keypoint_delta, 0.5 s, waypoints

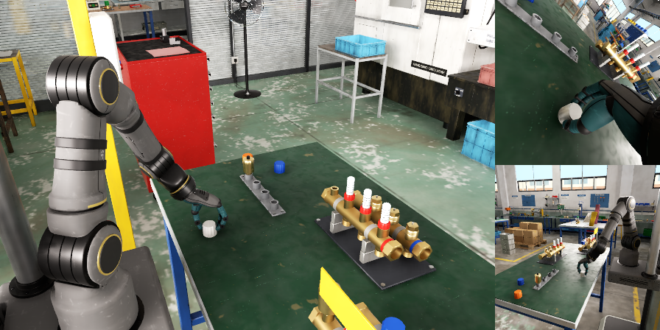R -116 596 831, 0 100 -1, 100 1 3, 30, tips 13 16 105, 20 59 106, 5 59 105. Base. Camera 620, -2 46 89, 100 4 0

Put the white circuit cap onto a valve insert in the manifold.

R500481500517500499483500498t502516497i499493498m500494498 B500500500
